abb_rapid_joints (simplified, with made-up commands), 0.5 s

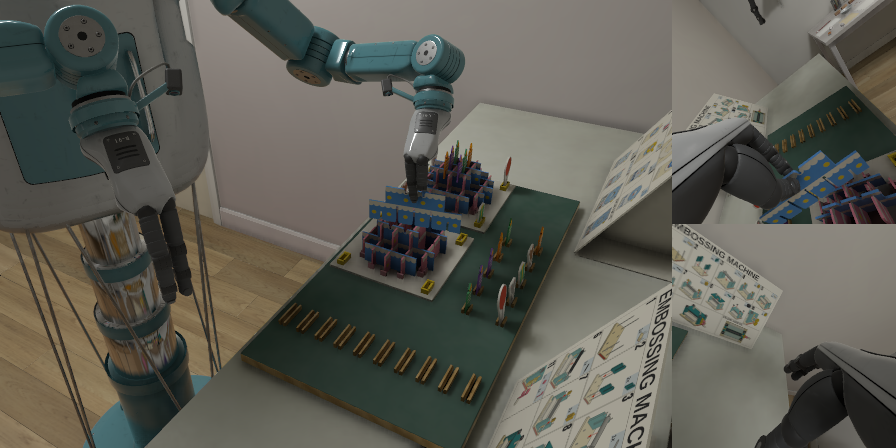R joints 93 12 -93 101 -127 87 -89, 473 19 329, 0 0 -100, 100 0 0, 96, tips 15 -12 123, 21 106 124, 4 106 125. L joints -17 41 36 103 79 -82 -56, 317 461 185, 5 -4 -100, -75 66 -6, 0, tips 15 -39 124, 17 -52 125, 7 -44 64. Torso joints 457. Base. Camera 1008 -53 710, -73 38 -56, 48 88 -3
T_ROB_R: MoveAbsJ [92.6,11.8,-92.9,100.8,-127.2,87.1,-89.1], v10, fine, tool0;
T_ROB_R: g_MoveTo 96.0;
T_ROB_R: Set_thumb [15.0,-12.0,123.1];
T_ROB_R: Set_index [21.2,105.6,124.3];
T_ROB_R: Set_middle [4.0,106.3,125.3];
T_ROB_L: MoveAbsJ [-17.3,40.6,35.6,103.3,79.5,-81.7,-56.4], v10, fine, tool0;
T_ROB_L: g_MoveTo 0.0;
T_ROB_L: Set_thumb [15.3,-38.9,123.5];
T_ROB_L: Set_index [17.0,-52.1,125.3];
T_ROB_L: Set_middle [6.5,-44.2,63.6];
Set_torso [457.3];
Set_base [0.0,0.0,0.0];

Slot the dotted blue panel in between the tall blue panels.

T_ROB_L: MoveAbsJ [-23.1,42.0,40.7,98.3,88.6,-89.6,-74.4], v150, fine, tool0;
T_ROB_L: Set_thumb [16.2,-45.2,121.5];
T_ROB_L: Set_index [18.3,-45.3,122.8];
T_ROB_L: Set_middle [6.5,-44.2,63.4];
